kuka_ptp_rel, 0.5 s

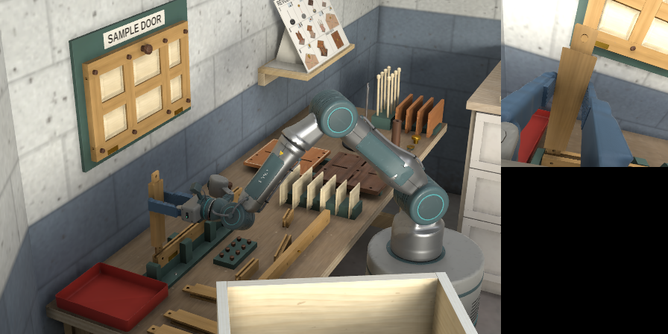R joints -43 38 103 -129 64 -29, 681 367 266, 100 -3 0, -3 -100 0, 44. Torso joints 55. Base. Camera -448 2036 1310, 41 -81 -43, -89 -45 0

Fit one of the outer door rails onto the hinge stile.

PTP_REL {A1 -0.14, A2 2.51, A3 -0.19, A4 0.06, A5 1.26, A6 1.30}
GRIP(34.2)
